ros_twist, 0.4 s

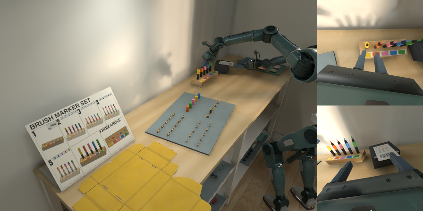R 654 209 108, 67 72 -18, 73 -68 0, 110. L 575 533 169, 48 17 -86, 32 -95 0, 25. Base. Camera -836 1264 795, 82 -23 -53, -27 -96 0

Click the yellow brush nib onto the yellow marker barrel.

right_twist: {linear: {x: 0.000, y: 0.000, z: 0.000}, angular: {x: 0.00, y: 0.00, z: 0.00}}
right_gripper: {position: 0.110}
left_twist: {linear: {x: -0.226, y: 0.071, z: -0.020}, angular: {x: -0.02, y: 0.01, z: 0.28}}
left_gripper: {position: 0.025}
cmd_vel: {linear: {x: 0.000, y: 0.000}, angular: {z: 0.000}}
